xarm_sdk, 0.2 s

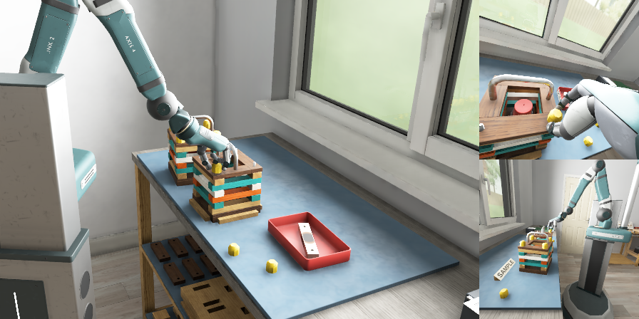R 210 -406 176, 33 -8 -94, -12 -99 4, 14, tips 14 25 124, 16 65 126, 6 44 73. Base. Camera -1036 -507 714, 92 3 -38, 4 -100 3
arm.set_servo_cartesian([209.8, -405.9, 176.3, 177.5, -19.7, -5.9])
arm.set_gripper_position(125)
arm.move_thumb(14.1, 25.3, 124.0)
arm.move_index(15.6, 65.2, 125.7)
arm.move_middle(6.0, 43.6, 73.5)
base.move(0.0, 0.0, 0.0)

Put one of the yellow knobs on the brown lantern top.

arm.set_servo_cartesian([210.8, -406.7, 177.9, 177.2, -4.3, 12.8])
arm.set_gripper_position(188)
arm.move_thumb(14.7, 19.9, 124.0)
arm.move_index(14.7, 69.3, 125.7)
arm.move_middle(5.8, 43.6, 73.6)
